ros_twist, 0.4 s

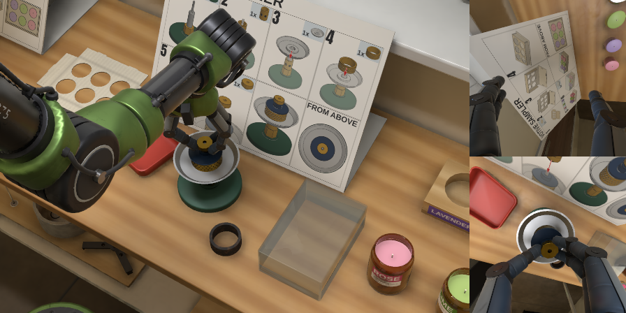R 472 -47 126, 8 -8 -99, 75 -65 11, 15, tips 0 -16 144, 12 16 145, -12 15 145. L 383 547 280, 35 29 -89, -94 11 -33, 126, tips 0 75 145, 12 -74 147, -12 -74 147. Base. Camera 39 -726 1154, 35 48 -80, 77 -64 -4

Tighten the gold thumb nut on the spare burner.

right_twist: {linear: {x: 0.004, y: 0.000, z: 0.000}, angular: {x: -0.01, y: 0.00, z: -2.19}}
right_gripper: {position: 0.000}
right_thumb: {thumb_x: 0.000, thumb_y: 0.000, thumb_z: 0.000}
right_index: {index_x: 0.000, index_y: 0.000, index_z: 0.000}
right_middle: {middle_x: 0.000, middle_y: 0.000, middle_z: 0.000}
left_twist: {linear: {x: 0.000, y: 0.000, z: 0.000}, angular: {x: 0.00, y: 0.00, z: 0.00}}
left_gripper: {position: 0.126}
left_thumb: {thumb_x: 0.000, thumb_y: 0.000, thumb_z: 0.000}
left_index: {index_x: 0.000, index_y: 0.000, index_z: 0.000}
left_middle: {middle_x: 0.000, middle_y: 0.000, middle_z: 0.000}
cmd_vel: {linear: {x: 0.000, y: 0.000}, angular: {z: 0.000}}
